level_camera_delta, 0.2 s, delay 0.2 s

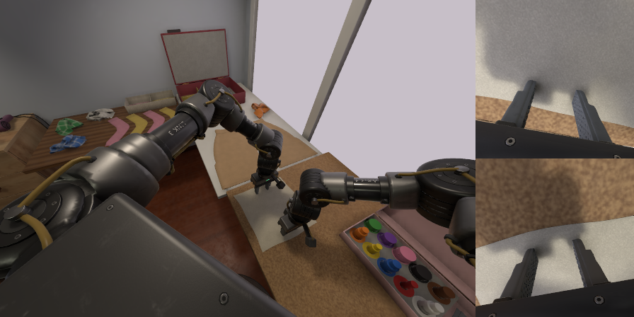R 202 651 223, 0 100 0, -91 0 -42, 45. L 115 651 408, 0 100 0, -90 0 -43, 47. Base. Head 30 47. Camera 1464, 0 73 68, 100 0 0

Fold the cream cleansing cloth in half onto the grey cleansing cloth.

R500503500 L500503500500500500497 B500500500 E500501
